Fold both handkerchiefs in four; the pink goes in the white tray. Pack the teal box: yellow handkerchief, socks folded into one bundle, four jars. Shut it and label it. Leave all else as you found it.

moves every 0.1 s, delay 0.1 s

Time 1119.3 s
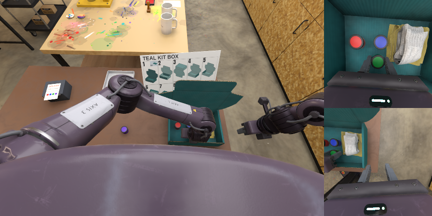C563 R593644294501599514599498511042e631548227 L538679301501597526600500494039e472581303

hold
L499499499500500500510
L499499499500500500509
hold
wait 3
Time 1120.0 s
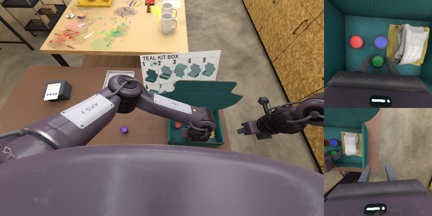C563 R593644294501599514599498511042e631548227 L538679301501597526600500494048e472581303

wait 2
L499495499
L498490498
L498488498
L499488498
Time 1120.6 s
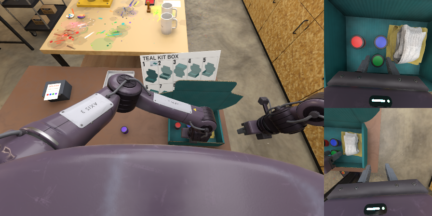C563 R593644294501599514599498511042e631548227 L538676301501597526600500494048e471579304

L499488498
L498487498
L492481499
L486475500500500500503
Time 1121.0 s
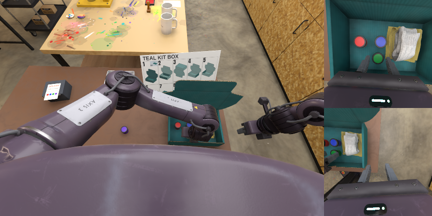C563 R593644294501599514599498511042e631548227 L537671300501597526600500493048e470577306

L483473500e491480512
L481475500500500500504e494470514
L472483501e488466515
L463491501e481470513
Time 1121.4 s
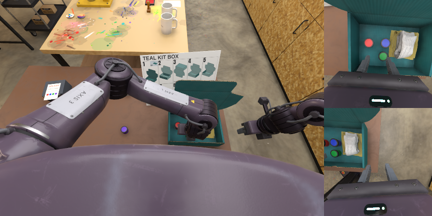C563 R593644294501599514599498511042e631548227 L530659301502597526600500493052e464565312

L458495501e477469512
L457496501e475474509
L457496502
L457497502500500500503
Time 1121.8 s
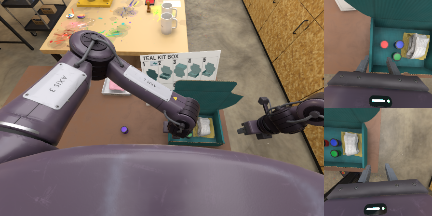C563 R593644294501599514599498511042e631548227 L512657302502597526600500493052e452555317

L457500502
L457503502500500501504
L456504502
L457504503
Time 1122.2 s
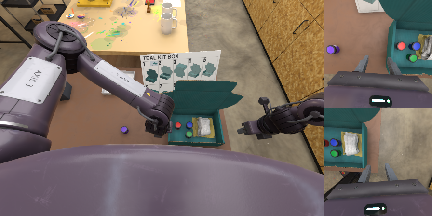C563 R594644294501599514599498511042e631548227 L493658303501597526600500493056e434552317

L457504503
L457504502e445502484
Re500501501 L457504502500500499500e436511472
L455504502500500500503e433514463
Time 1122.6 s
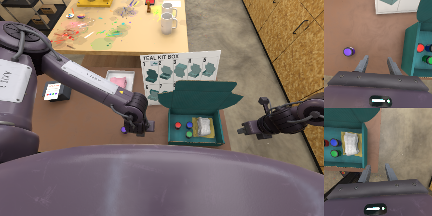C563 R594645294501599514599498511042e631548227 L475660305501597526600500493056e410554309

L456504503500500500500e439510457
L459505503e447509452
L466508503e461508458
L474511503e475504470
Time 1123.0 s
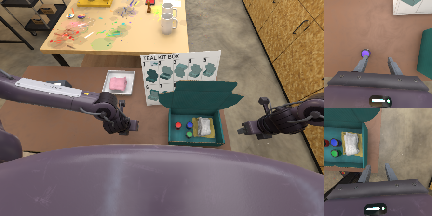C563 R594644294501599514599498511042e632548227 L457662307501597526600500494059e387557290

L478512503e483503476
L480512503e485504478
L488507501
L495502500
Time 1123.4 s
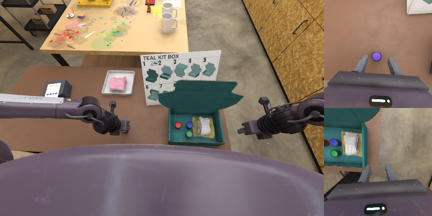C563 R594644294501599514599498511042e631548227 L447667308501597526600500493059e381559281

hold
hold
hold
hold
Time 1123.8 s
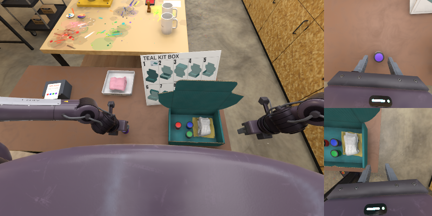C563 R594644294501599514599498511042e631548227 L447667308502597526600500493059e381558281

L501500499
hold
hold
hold
L501506499500500500497
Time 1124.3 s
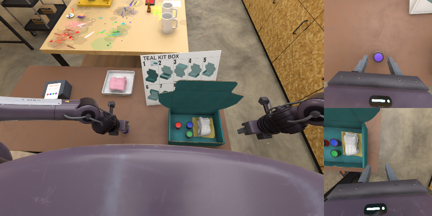C563 R594644294501599514599498511042e631548227 L448668308502597526600500493059e381559281

L501512499
L501515499
L501515499
L501514500501500500496
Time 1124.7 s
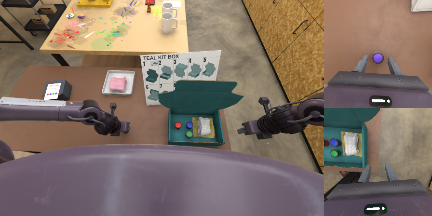C563 R594644294501599514599498511042e631548227 L448673308501597526600500493056e384562284

L500514500
L500514500
L499512500
L499507500
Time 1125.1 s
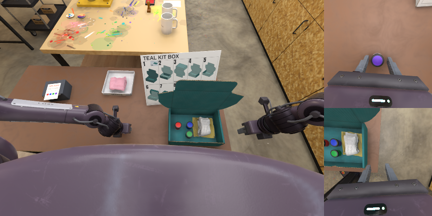C563 R594644294501599514599498511042e631548227 L449679309501597526600500493054e386565285

hold
hold
L500499499500500500460
L500500499500500500460
L500500500500500500460
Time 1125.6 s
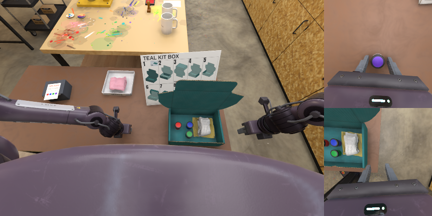C563 R594644294501599514599498511042e631548227 L449680309501597526600500493054e386565286

hold
L499499499500500500460
L499499499500500500490
L499499499500500500490
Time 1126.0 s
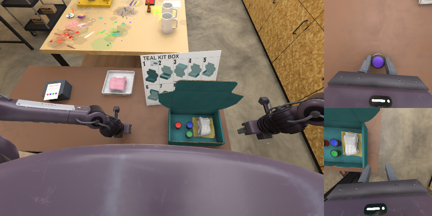C563 R594644294501599514599498511042e631548227 L448680309501597526600501493039e386565286

L500500499500500500490
hold
hold
hold
L499499499
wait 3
L500494499
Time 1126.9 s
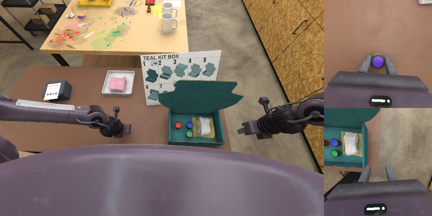C563 R594644294501599514599498511042e631548227 L449680309501597526600501493039e386565286

L501488499
L501485499
L502484499
L510482499
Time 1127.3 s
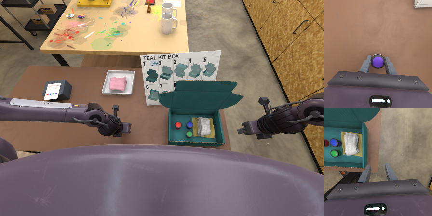C563 R594644294501599514599498511042e631548227 L449675309501597526600501493039e384563284

L518481498
L522480497500500500500e512498518
L523480497
L524479497
